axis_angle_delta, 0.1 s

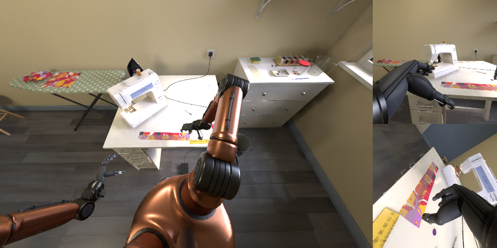R 360 -383 59, 17 -2 -99, 83 55 13, 25, tips 12 13 104, 12 66 105, 5 36 62, -9 34 56. L 427 53 182, 0 -84 -54, -90 24 -37, 81, tips 13 10 103, 18 -89 104, 3 -89 105, -11 -90 102. Camera 31 -52 841, 40 -41 -82, -72 -70 0

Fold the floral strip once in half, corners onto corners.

right position: 0.4 -0.1 -0.9; rotation: -0.51 0.37 0.78 9.7; gripper: 2.5; thumb: 0.0 0.0 0.0; index: 0.0 0.0 0.0; middle: 0.0 0.0 0.0; ring: 0.0 -0.1 0.0
left position: 0.0 0.0 0.0
